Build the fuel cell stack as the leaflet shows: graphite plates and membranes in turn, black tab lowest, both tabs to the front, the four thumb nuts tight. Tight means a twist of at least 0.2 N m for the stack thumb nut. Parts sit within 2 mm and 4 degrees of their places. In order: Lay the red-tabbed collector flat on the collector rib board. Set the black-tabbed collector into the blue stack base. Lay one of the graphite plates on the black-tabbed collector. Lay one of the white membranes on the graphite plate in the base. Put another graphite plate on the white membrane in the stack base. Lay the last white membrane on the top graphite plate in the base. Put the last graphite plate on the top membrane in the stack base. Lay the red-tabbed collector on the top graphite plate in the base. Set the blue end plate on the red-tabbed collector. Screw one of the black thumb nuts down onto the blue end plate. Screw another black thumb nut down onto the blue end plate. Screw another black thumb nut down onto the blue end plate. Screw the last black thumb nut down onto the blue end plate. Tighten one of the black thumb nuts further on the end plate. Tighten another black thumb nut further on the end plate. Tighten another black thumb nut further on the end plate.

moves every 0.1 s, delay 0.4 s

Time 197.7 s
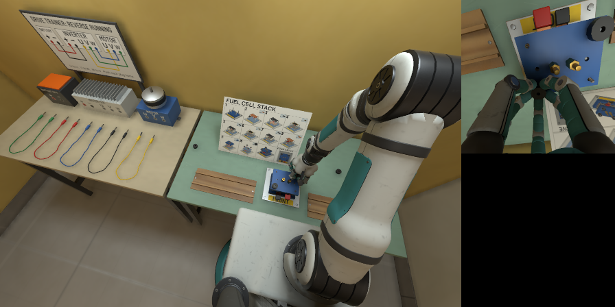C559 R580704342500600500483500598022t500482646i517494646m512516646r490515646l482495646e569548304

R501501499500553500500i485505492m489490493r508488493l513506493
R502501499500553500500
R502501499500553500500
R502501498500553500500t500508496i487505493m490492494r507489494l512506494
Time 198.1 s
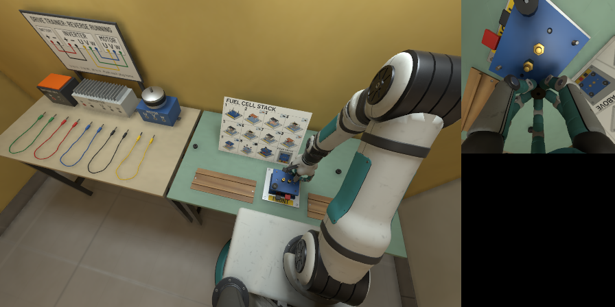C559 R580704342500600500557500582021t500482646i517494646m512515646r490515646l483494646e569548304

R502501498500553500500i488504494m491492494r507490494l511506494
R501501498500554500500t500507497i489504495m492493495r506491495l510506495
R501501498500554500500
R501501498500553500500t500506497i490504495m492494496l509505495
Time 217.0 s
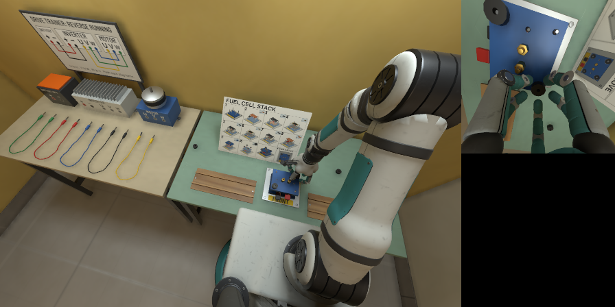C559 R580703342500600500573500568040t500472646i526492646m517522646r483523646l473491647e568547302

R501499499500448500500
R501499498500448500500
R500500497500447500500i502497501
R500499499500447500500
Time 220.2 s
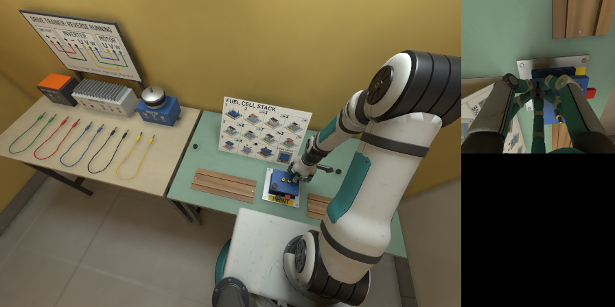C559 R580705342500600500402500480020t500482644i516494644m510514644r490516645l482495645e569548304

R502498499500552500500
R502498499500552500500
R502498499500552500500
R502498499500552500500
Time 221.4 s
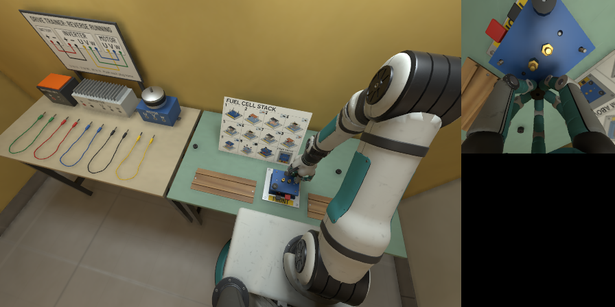C559 R580705342500600500552500585020t500482644i516494644m510514644r490516645l483495645e569548304

R502498497500552500500
R501499497500552500500
R501498497500552500500
R501498498500552500500m486480484r512475481
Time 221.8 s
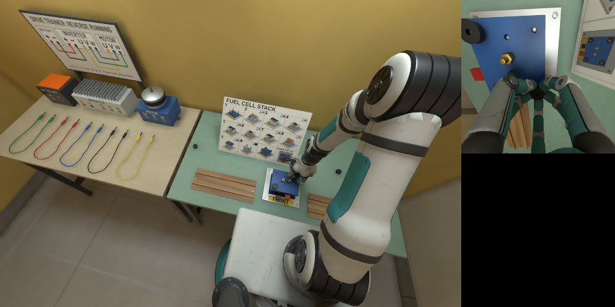C559 R580705342500600500597500525019t500482644i516494644m510514644r490515645l483494645e569548304

R501499498500552500500
R501498498500552500500
R501498498500552500500
R501499498500552500500
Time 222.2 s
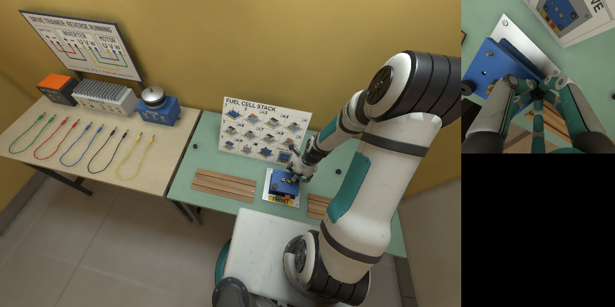C559 R580705342500600500587500450019t500482644i516494644m510513644r490515645l483494645e569548304

R500498498500538500500
R500498499500518500500m487481485r511474481l527508481
Rt500512493i485509490m491487491r506480488l519506488
Rt500514492i483509488m490485490r508478486l522506486
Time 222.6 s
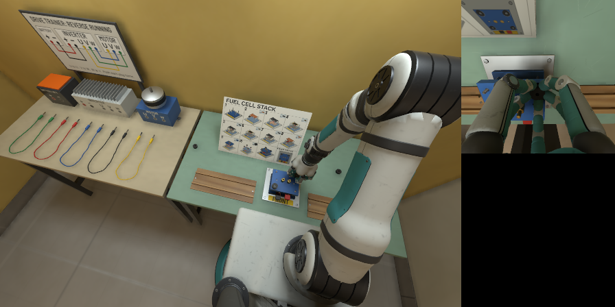C559 R580705342500600500536500407019t500482644i516494644m510513644r490515645l482494645e569548304

Rt500516490i480510485m488483487r510476483l524507483
Rt500518489i477511483m487480485r513474481l527508481
hold
hold
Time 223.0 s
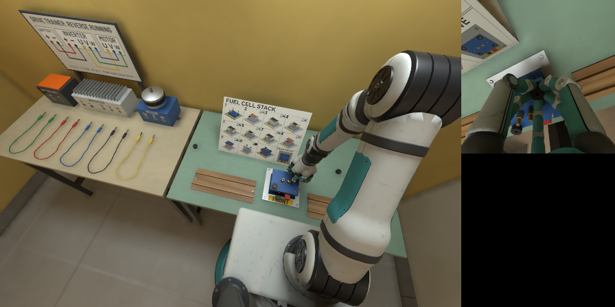C559 R580705342500600500492500400020t500482644i516494644m510513644r489515645l482494645e569548304

Rm487481485
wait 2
R500492499500499500500t500513493i484508489m490486490r510482488l520506488
R501486499500497500500t500504498i495502497m497496497r503494497l506502497
R505476500500487500500t500500499i500500499m500500499r500500499l500500499
R511467502501475500500t500500499i500500499m501500499r500500499l500500499
R522475503501465500500t500497501i504499501m503503501r499502500l498499500
R532491505500460500500t500492502i509497503m506508503r496507502l492498502
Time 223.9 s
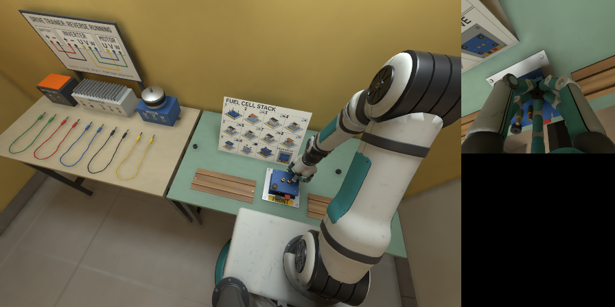C559 R580705341500600500494500400020t500481645i516494644m510514644r488515645l482494646e569548304

R540498508499458500500t500491502i510497503m506508503r495508502l491497502
R545500509499458500500t500493501i508498502m505507502
R549500509500458500500t500496501i505499501
R550499509501457500500
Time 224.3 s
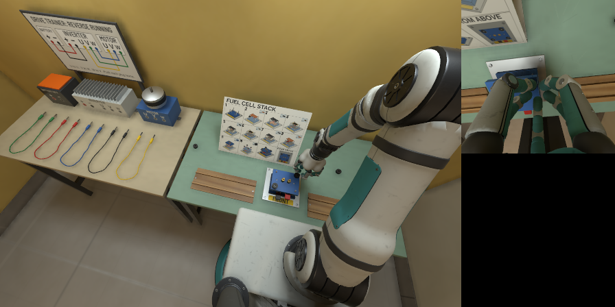C559 R586695344500600501533501406022t500481645i517494644m511515644r488516645l481494645e569543297

R550500509500457499500l499500500
R550503510500457499500i501500500
R550510510500457500500m500501500
R549517510501457500500
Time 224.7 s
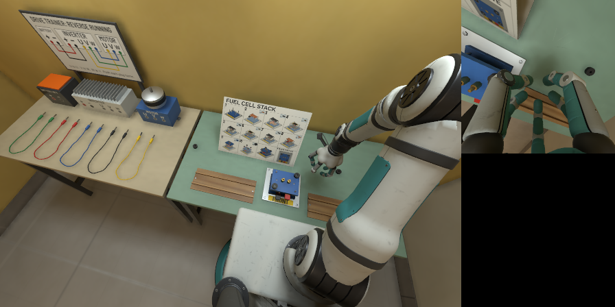C559 R606695347499600500582501443040t500472646i526491646m516522646r484523646l473491647e578547298

R543525508501457499500
R536531507501457499500
R525530504500461499500
R515525502500468499500
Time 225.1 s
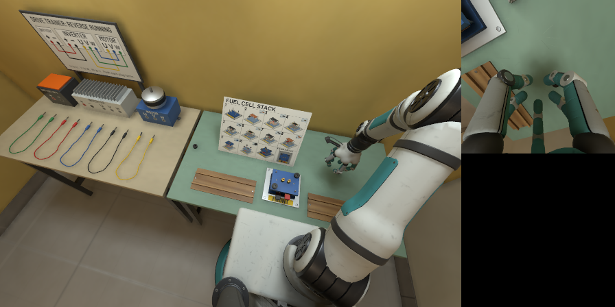C559 R627698352499600500600501504041t500472647i527491646m517523646r483523647l473491647e589554301

R506515501501480499500
R502507500501491499500
R500502500
hold
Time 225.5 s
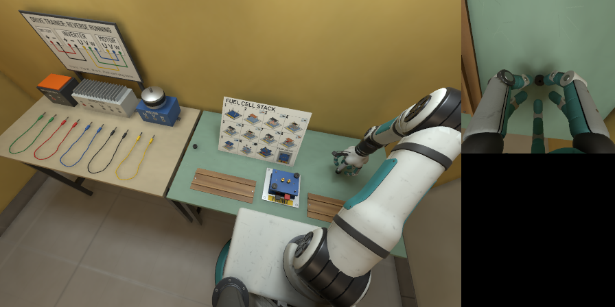C559 R641711355499600500581501559041t500472647i527491646m517524646r483523647l473491647e600567306

R499499499
hold
hold
hold
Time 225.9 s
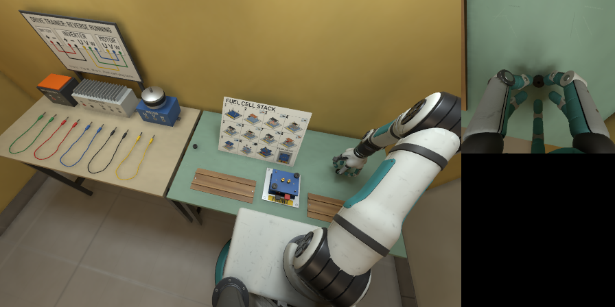C559 R642714355500600500572500569041t500472647i527491646m517524646r483523647l473491647e602571307

hold
hold
R499500499
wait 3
R499508499
R499517500
R499520500
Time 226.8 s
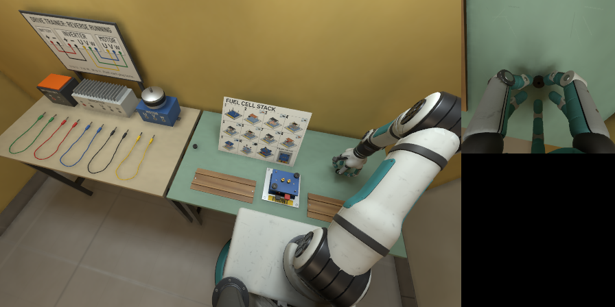C559 R642714355500600500572500569041t500472647i527491646m517524646r483523647l473491647e602571307

R500517500
R500509499
hold
hold
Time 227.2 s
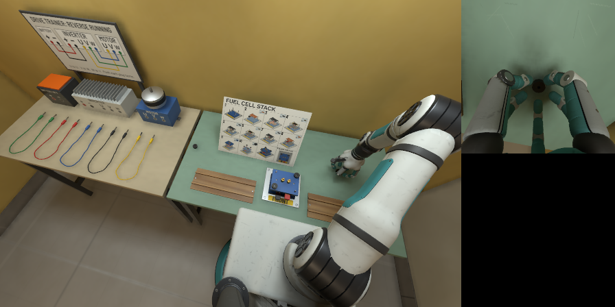C559 R642719356500600500572500569041t500472647i527491646m517524646r483523647l473491647e603574309

R499499499t500502500i499500500m500499500r501499500l502501500
Rt500505500i495501500m498496500r503496500l505502500
Rt500505500i492502500m495493500
Rt500505500i495501500m497496500r503496500l505501500
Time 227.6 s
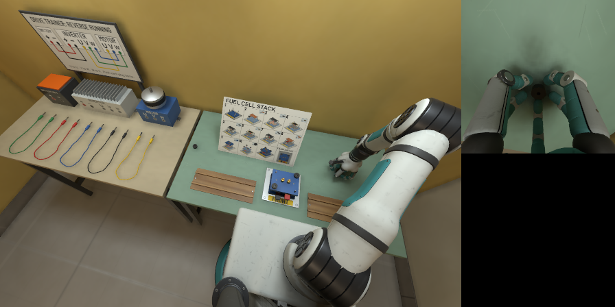C559 R642723355500600500572500569041t500472647i527491646m517524646r483523647l473491647e604577310

Rt500505500i495502500m497496500r503496500l505501500
Rt500505500i496502500m497496500r503496500l505501500
Rt500505497i492503496m495493496r505493496l508503496
Rt500501500i499500500m499499500r501499500l502501500
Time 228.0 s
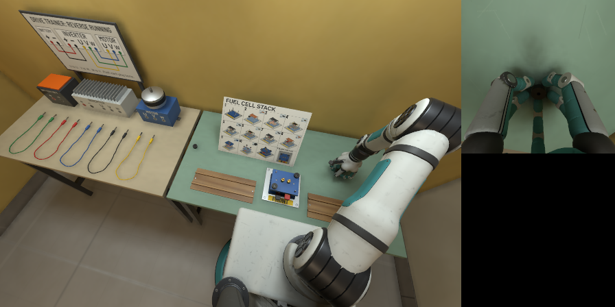C559 R642723355500600500572500569032t500476647i522493647m514519647r486520647l477493647e604577310

Rt500503499i495502498m497496498r503496498l505502498
Rt500507497i490504495m494492495r506492495l510504495
Rt500512494i483506490m489486490r511486490l517506490
Rt500510495i484505491m490487491r510487491l516505491
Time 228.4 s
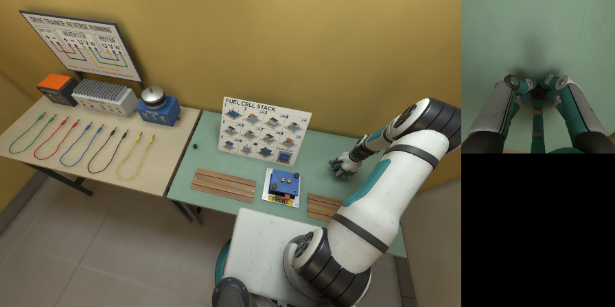C559 R642723355500600500572500569022t500481646i518494646m511516646r488516646l481494646e604577310

Rt500509496i486504493m491489493r509489493l514504493
Rt500508496i487504493r508490493l513504493
R500495499500499500500t500507496i488504494m492490494r508490494
R499488499500497500500i489503494m493491495r507491495l512504494
R496475498500487500500t500506497m493492495l511504495
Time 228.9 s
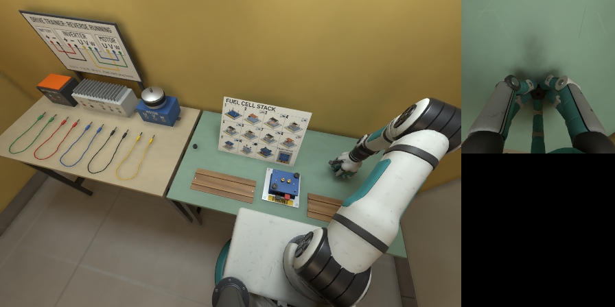C559 R642723355500600500572500569020t500483646i517495646m511515646r489515646l482494646e604577310

R492463495500475500500i490503495r507492495
R486456492500466500500
R479455489500461500500l510503494
R473461486500459500500t500505497i491503495m494493495r506492495
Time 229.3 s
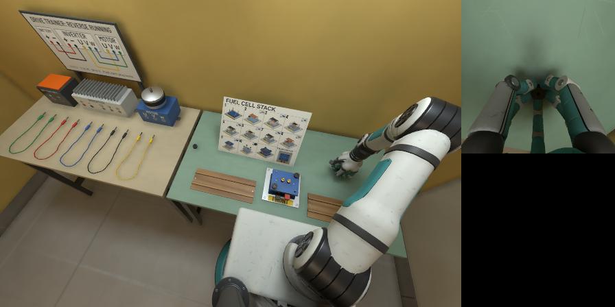C559 R642721355500600500571500571021t500483646i518494646m511515646r489515646l482494646e603575309

R469470484499459500500m494493496r506493496l509503495
R467483483499458501500i491502496
R466493483499458501500t500506497i489503494m493492494r507491494l511504494
R466498483500459500500t500507497i488503494m492490494r508490494l512504494
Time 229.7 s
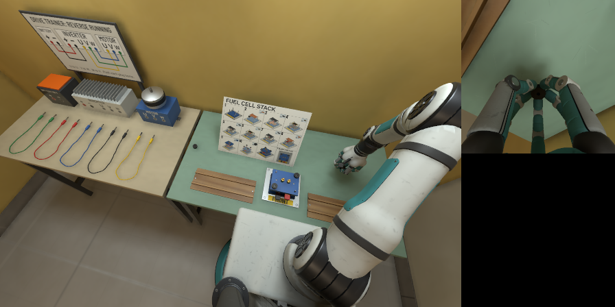C559 R636704353500600501532499595021t500483646i518494646m511515646r489515646l482494647e596561303

R466499483500458500500i488504493r508490493l513504493
R466499482500458501500i487504493
R466499483500459501500i488504494m492491494r508491494
R467499483500459500500i489503494m492492494r507491494l512504494
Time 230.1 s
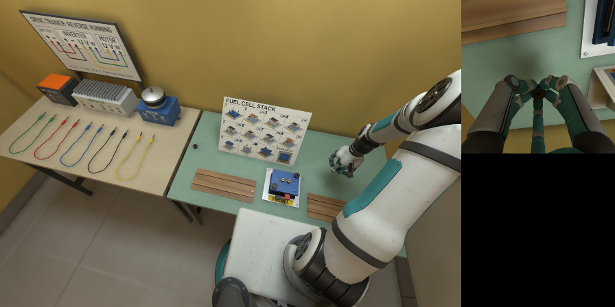C559 R622696346500600500470500596021t500483645i518494646m511515646r489515646l482494646e587550297

R467500482500458500500r507492495l511504495
R466500482500458500500t500506497i490503495m493493495r506492495
R466499483500459500500r506493495
R466499483500459500500l510503494
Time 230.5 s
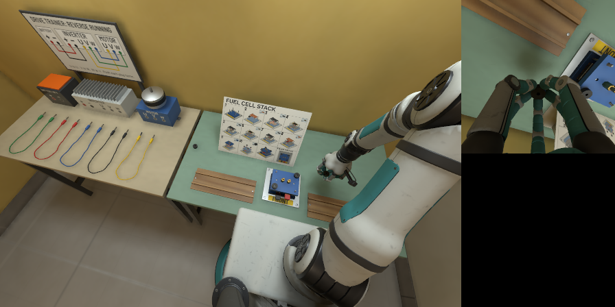C559 R608695339500600500420499561021t500482646i518494646m511515646r489515646l482494646e581545295

R467499482500458501500i491503496m493494496r506493496l510503495
R469499483500458501500
R472499484500459501500l510503495
R477499488500459500500t500505497
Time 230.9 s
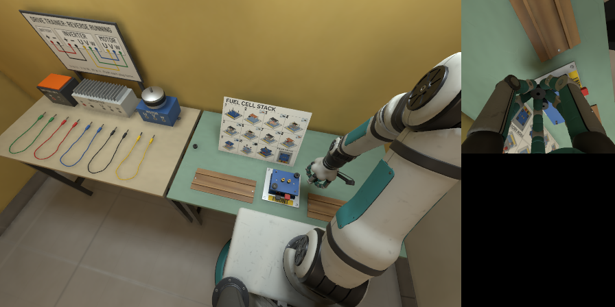C559 R593695332500600500400500502021t500482646i518494646m511515646r489515646l482494647e573541292

R484500491500462500500m494493495l509503495
R491500494500472501500
R496500497500483501500
R499500498500492501500t500506497i489503494m493492494r508492494l511504494
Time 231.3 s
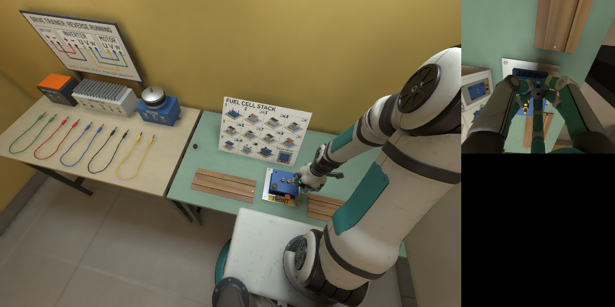C559 R580695325500600500417500444021t500483646i518494646m511515646r488515646l482494646e567538290

R500502498t500507497i488503493m492491494r508491494l512504493
Rl513504493
Rt500508496i487503493m492491494r509490493
hold
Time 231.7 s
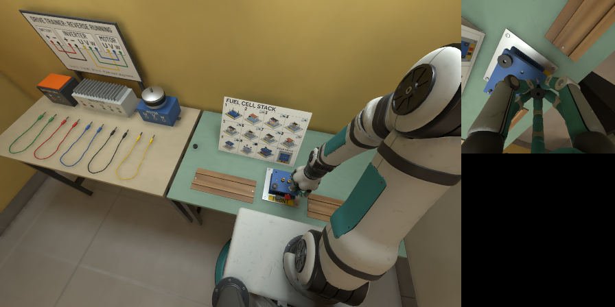C559 R575696323500600500447500415021t500482646i518494646m511515646r489515646l482494646e565537289

R501499499t500507496i488503494r508491494
hold
hold
hold
hold
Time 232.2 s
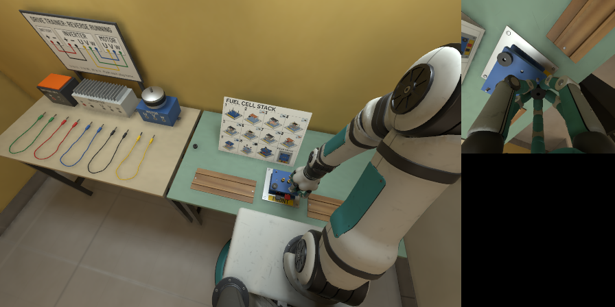C559 R574696323499600500450499413021t500483646i517494646m511515646r489515646l482494646e565538290

Rt500508496i487504493m491490494r509490493l513505493
R502500499
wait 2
R500499499501500499500
hold
R500501499500500500500t500507497i488503494m491491494r508491494l513504494
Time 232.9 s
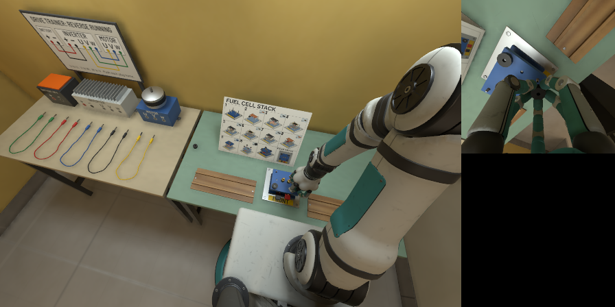C559 R575696323499600500450499413021t500483645i518494646m511515646r489515646l482494646e565538290

R500505499
R501508499
R501508499t500506497i489503495m492492495l512504494
R501507499t500505497i490503495m493493495r507493495l510503494
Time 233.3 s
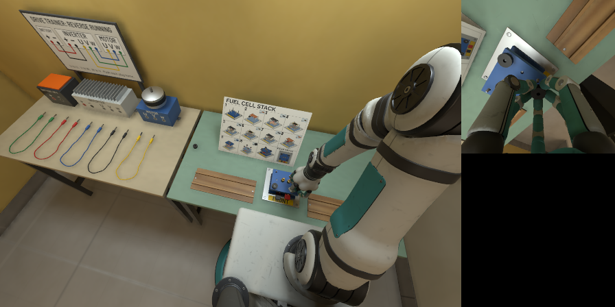C559 R575696323500600500450500413021t500483645i518494646m511515646r489515646l482494646e565538290

R500506499t500505498i491503496m493494496r506493496l509503495
R500505499t500504498i492502496m494494496r506494496
R500504499
R501504499m494495496l508503496
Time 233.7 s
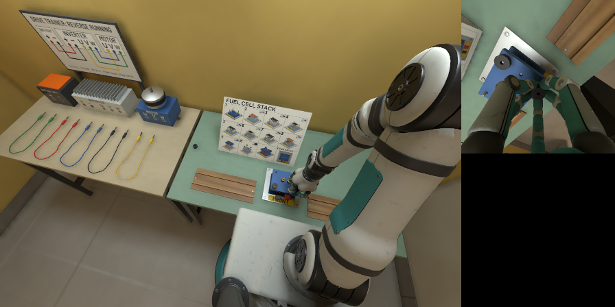C559 R575700323500600500450500413021t500483646i518494646m511515646r489515646l482494647e566540293

R501504499r505495497l508502496
R500504498
hold
Rr505494496l508503496
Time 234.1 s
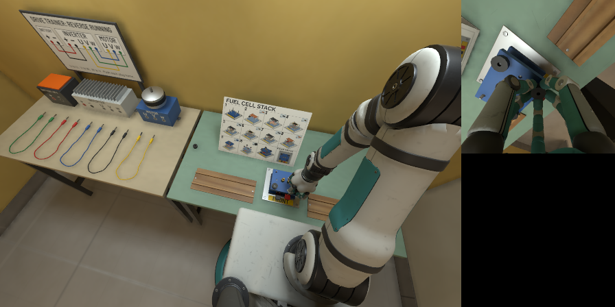C559 R575702323500600500450500413021t500482646i518494646m511515646r489515646l482494646e567541296

hold
hold
R500501498i491503495m494494496r506494496l509503495
R500503498500503500500t500505497
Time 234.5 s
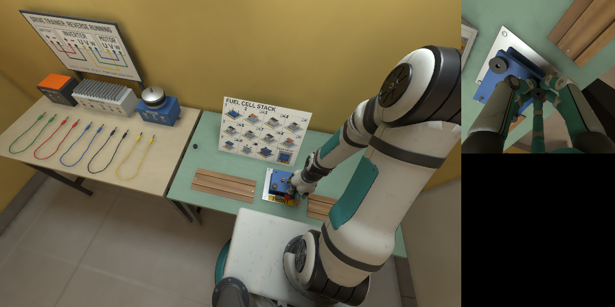C559 R575704323500600500450500413021t500482646i518494646m511515646r489515646l482494646e567543297

R500503498500522500500
R500501498500542500500t500506497i490503495m493493496r507493496l511504495
R500501498500552500500t500508496i487504493m491491494r508491494l513505493
R500501498500554501500t500510496i485505492m490490493r509489493l515505492
R500501498500554501500i486505492
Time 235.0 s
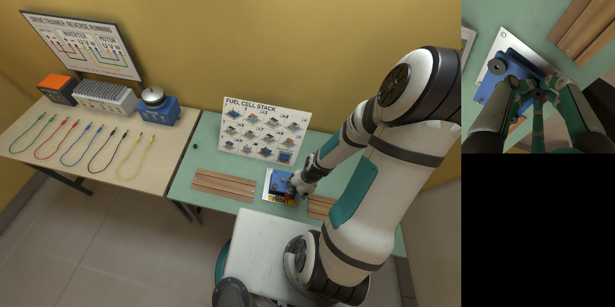C559 R575704323500600500446500416021t500482646i518494646m511515646r489515646l482494646e567543298

R500501498500554500500t500509495m490491493r508490493l514504492
R500501498499554500500t500507496i488504494m491492494r507491494l513504493
R500501499499554501500t500506497i489503495m492493495r506492495l511503494
R500501499500554500500i490503495m492494495
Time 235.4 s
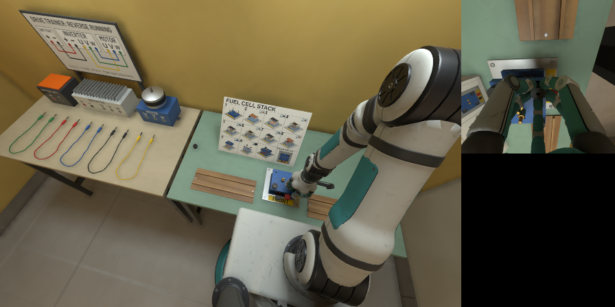C559 R575704323500600501403500476020t500482646i517494646m511514646r489515646l482494646e567543298

R500501499500554500500t500507497i489504494m491493495r507492495l512504494
R500501499500555500500
R500501499500555500500m492493495
R500501499500554500500
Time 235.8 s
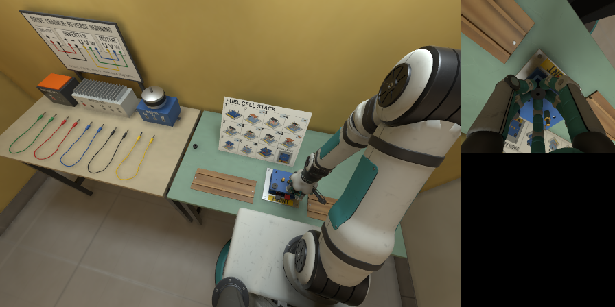C559 R575704323500600500415500552021t500482646i518494646m511515646r489515646l482494646e568543298

R501501499500554500500t500506497i490503495m492493495r506493495l511503494
R501501499500554501500m492494495r506493496l510503495
R501501499500554501500t500505497
R501501499500554500500
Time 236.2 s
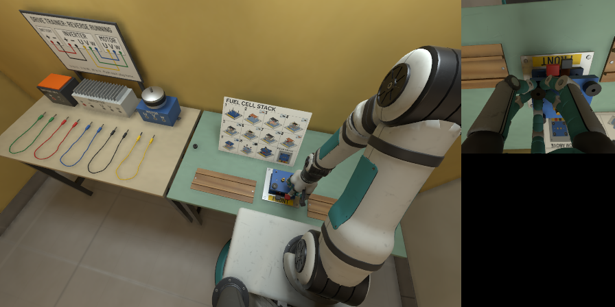C559 R575704323500600500478500597021t500483646i517494646m511515646r489515646l482494646e567543298

R501501499500554500500t500506497r506492495l511503495
R501501499500555500500t500507497i488503494m491492494r507491494l512503494
R501500499500555500500t500508496i487504493m490491493r508490493l513504493
R501500499500554500500r507490494
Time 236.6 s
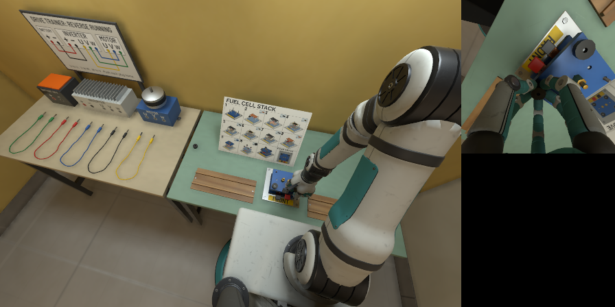C559 R575704323500600500554500584021t500483646i518494646m511515646r489515646l482494646e568543298

R501501498500554500500m490492494
R501500498500554500500
R501500498500554500500
R501501498500553500500
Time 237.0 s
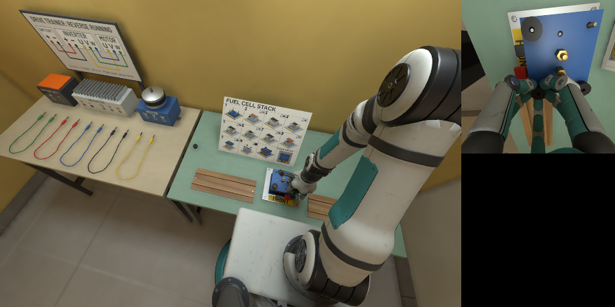C559 R575704323500600500598500520021t500482646i518494646m511515646r489515646l482494646e568543298

R501500498500553500500
R501500498500554500500
R501500498500554500500
R501500498500554500500
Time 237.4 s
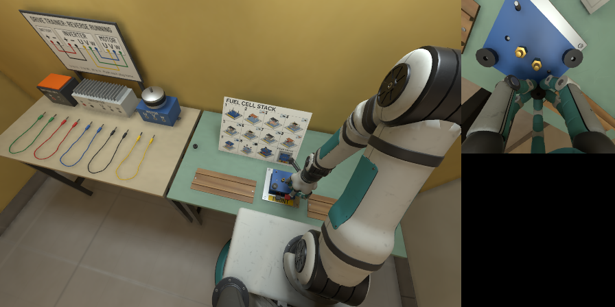C559 R575704323500600500583500444021t500482646i518494646m511515646r489515646l482494646e568543298

R500500498500540500500
R500500498500518500500
Ri488503494r507491495
hold
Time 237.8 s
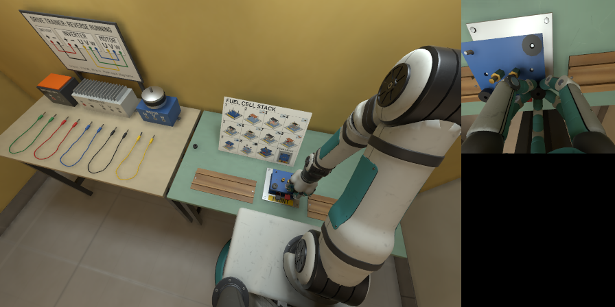C559 R575704323500600500518500402021t500482646i518494646m511515646r489515646l482494646e568543298

Rt500507497m492493495r507492495l512504494
Rt500503498i494502497m496496497r503496497l506502497
R500498498t500500499i500501500m499500500r500500499l501500500
R500497498500498500500t500499500i501500500m500501500r500501500l499500500
R500496498500497500500m500501500r500501500
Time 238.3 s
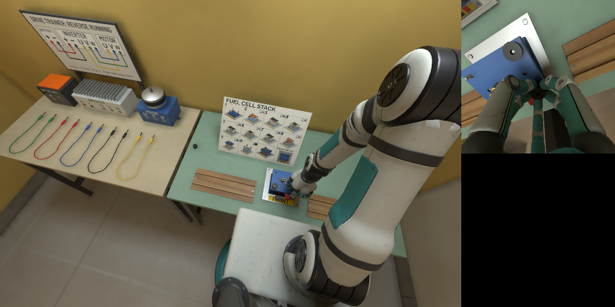C559 R575704323500600500492500400021t500482646i518494646m511515646r489515646l482494646e567543298

R500495498500484500500t500499500i500500499r500501500l499500500
R501495499500464500500i501500499m501501499r499501500l499500499
R501496499500451500500t500495499i504498499m503504500r497504500l495499500
R501497499500448500500t500494500i506498500m504505501r496505501
R500499499500447500500t500494500i505498501l495499501
